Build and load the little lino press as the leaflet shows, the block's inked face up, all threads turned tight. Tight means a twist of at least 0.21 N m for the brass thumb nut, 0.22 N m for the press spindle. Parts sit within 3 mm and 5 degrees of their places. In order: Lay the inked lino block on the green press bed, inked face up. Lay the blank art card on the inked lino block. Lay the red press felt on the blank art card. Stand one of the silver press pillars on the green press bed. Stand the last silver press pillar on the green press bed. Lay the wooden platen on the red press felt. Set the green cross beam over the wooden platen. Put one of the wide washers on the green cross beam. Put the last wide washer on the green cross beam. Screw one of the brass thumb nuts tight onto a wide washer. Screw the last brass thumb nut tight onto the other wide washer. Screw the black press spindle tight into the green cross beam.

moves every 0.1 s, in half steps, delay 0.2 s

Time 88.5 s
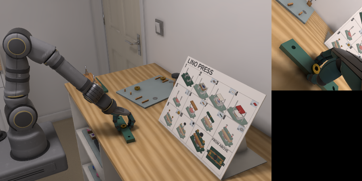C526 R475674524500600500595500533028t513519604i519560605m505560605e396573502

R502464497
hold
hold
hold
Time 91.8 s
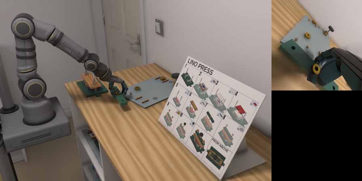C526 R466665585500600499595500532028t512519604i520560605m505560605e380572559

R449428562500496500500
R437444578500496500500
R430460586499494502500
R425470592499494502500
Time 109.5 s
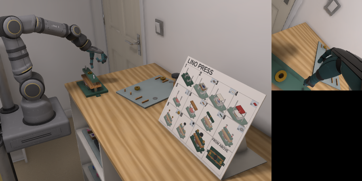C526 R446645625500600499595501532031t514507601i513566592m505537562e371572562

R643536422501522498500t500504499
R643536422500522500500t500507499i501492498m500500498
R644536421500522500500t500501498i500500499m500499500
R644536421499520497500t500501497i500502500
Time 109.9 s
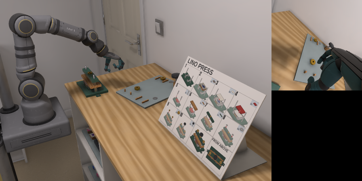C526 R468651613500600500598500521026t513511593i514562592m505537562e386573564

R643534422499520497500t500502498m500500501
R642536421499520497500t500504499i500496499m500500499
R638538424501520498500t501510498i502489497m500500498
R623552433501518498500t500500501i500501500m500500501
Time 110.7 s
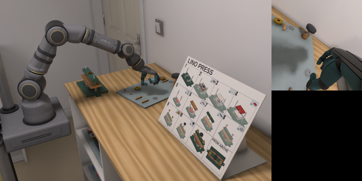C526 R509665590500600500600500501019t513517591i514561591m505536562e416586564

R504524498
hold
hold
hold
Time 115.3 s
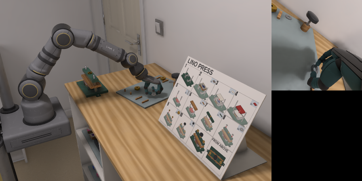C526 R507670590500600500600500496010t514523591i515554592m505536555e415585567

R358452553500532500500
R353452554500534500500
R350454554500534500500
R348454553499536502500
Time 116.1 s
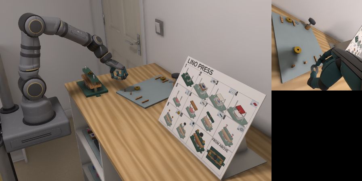C526 R462655607500600501592500462010t514523591i515554592m505536555e385573567

R357460551499532502500
R383478542499526502500
R421502528499518502500
R457518516
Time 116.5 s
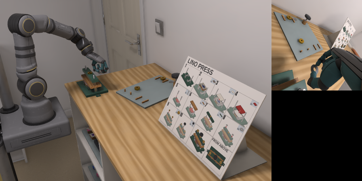C526 R440649615501600500584499446010t514523591i515554592m505536555e378572564

R481520507
R493514503
hold
hold
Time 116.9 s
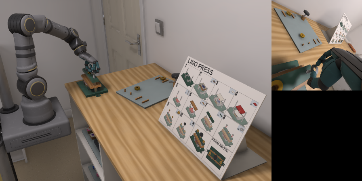C526 R434652617500600500582500443010t514523591i515554592m505536555e379572566

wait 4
R504500498
hold
hold
hold
R503502499
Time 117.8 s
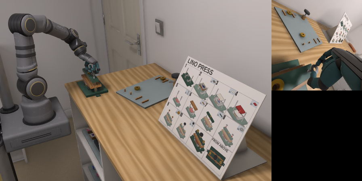C526 R434652617500600500582500443010t514523591i515554592m505536555e379572566

R503506499499500497500
R503508499
R503508499
R503508499
R503510499
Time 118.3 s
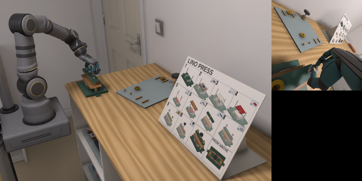C526 R434653617501600500582499443010t514523591i515554592m505536555e379573566

R501512498
R501514498
R500514500
R502516501
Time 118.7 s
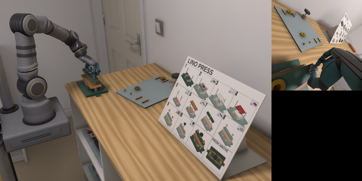C526 R434655617501600500582499443010t514523591i515554592m505536555e380573567

R503516499
R503514499
R501510498
R501508498
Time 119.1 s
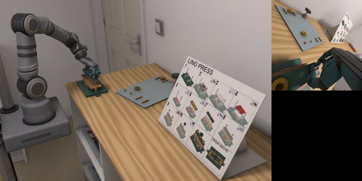C526 R435658617501600500582499443010t514523591i515554592m505536555e381573568

hold
hold
hold
hold
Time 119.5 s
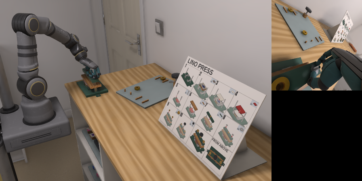C526 R434658617501600500582499443010t514523591i515554592m505536555e382573568

Rt500502500i500497499
R503496499t501500500i500499500
Rt500499500i500501500
R503492499t500498500i500502500
R501476498t499497500i500505500m500500501
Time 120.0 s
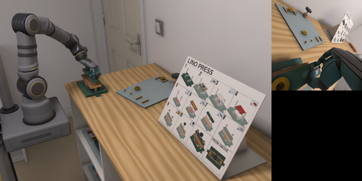C526 R435658617501600500582499443010t515522591i515554592m505536555e381573568

R503456499t499492500i499509499m500500504
R516432501500490500500t498488501i498513499m500500505
R537420505499474502500t499486506i499516505m500500505
R576440510498444503500t499489506i499510506m500500504
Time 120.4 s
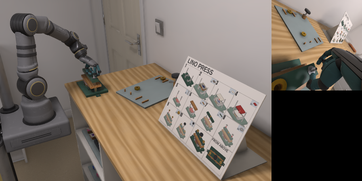C526 R435653617501600500583499444023t513514591i514563592m505536558e379573566

R615472516500418504500i500507505
R645504521500404504500
R662520524501402506500
R669528524501414503500
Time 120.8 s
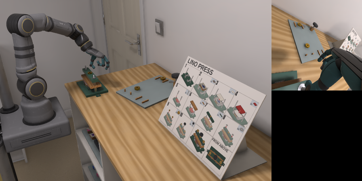C526 R449646620498600499597502477040t513503597i513575598m505536562e379572565

R673530522502430501500
R673530522503450499500
R673532522503464499500
R672532523503476499500
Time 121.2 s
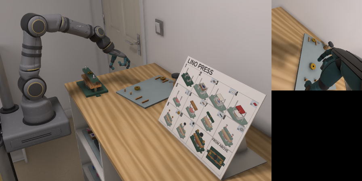C526 R475650624496600498598505518040t513503597i513576598m505536562e394576571

R672534523503484499500
R672536523501488498500
R667538525501492498500
R647554522503494499500
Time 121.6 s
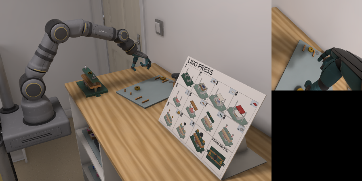C526 R502655627496600498596505529040t513503597i513576598m505536562e416588577

R620568516503496499500
R579572510
R543564503501498498500
R518546502
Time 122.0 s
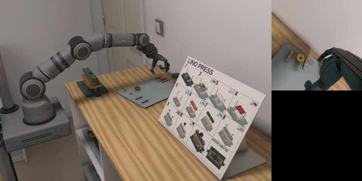C526 R523664630495600498595505532040t513503597i513576598m505536562e432611583

R507528500
R503514499
hold
hold
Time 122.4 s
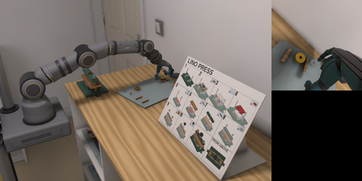C526 R525670631496600498594504533040t513503597i513576598m505536562e434617584

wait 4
R498498499
hold
hold
hold
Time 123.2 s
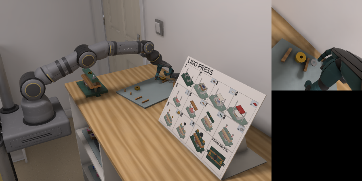C526 R525670631496600498594504533040t513503597i513576598m505536562e434616584

R500510500501500498500
R501520498502500497500
R501528498503500495500
R501528498503500495500
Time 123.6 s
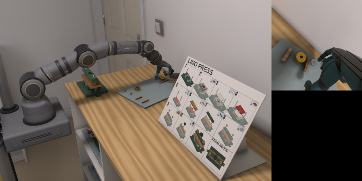C526 R525671631497600499594504533040t513503597i513576598m505536562e434616583

R501524498503500495500
R501518498
R501512498
R498506499
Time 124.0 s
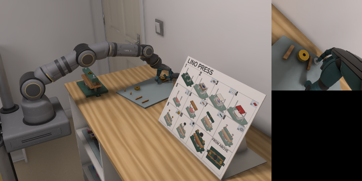C526 R525675631499600500595501533040t513503597i513576598m505536562e434615583

R493504496
R488502490
R480502483
R474502477
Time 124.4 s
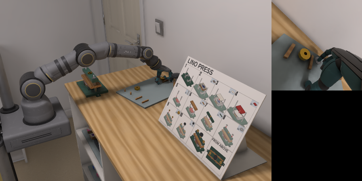C526 R525676630500600501595500533039t512504597i513576598m505536562e433613582

R469502474t501499500
R469502474t501498500
R473502476
R477500481
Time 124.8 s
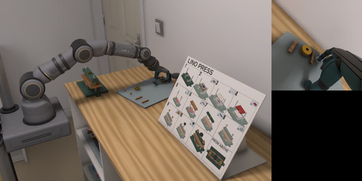C526 R521676627500600501595500533039t513504597i513576598m505536562e430606580

R485496486t499498501
R491490492
hold
Rt499500500
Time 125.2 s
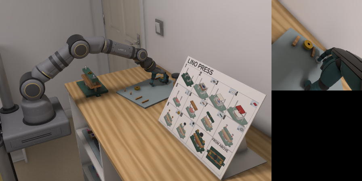C526 R518676624500600500595500533041t513503598i513576598m505536562e428602578

hold
Rt500501499
hold
hold
R512492503t500505495i500494494
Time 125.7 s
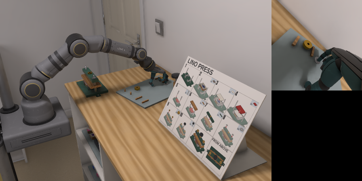C526 R517675624500600501595500533040t513503597i513576598m505536562e428602578

R523486505t501511493i501489493
R534484510t501512495i501489495
R540484511498500499500t500504499i500496498
R540488511t500502499i500498499
R536492511t500503499i500496499
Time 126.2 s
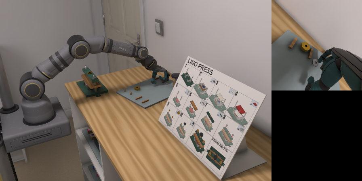C526 R521673625500600501595500533024t513514591i514564592m505536562e431606579

R526494507t501510497i502489497m500500498
R516496505t500501499i500499500m500500501
Ri499503501
hold
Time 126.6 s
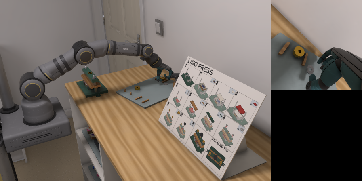C526 R526672627500600500595500533015t514519590i515557590m505536561e433613581

hold
Ri500501500
hold
hold
R501508498
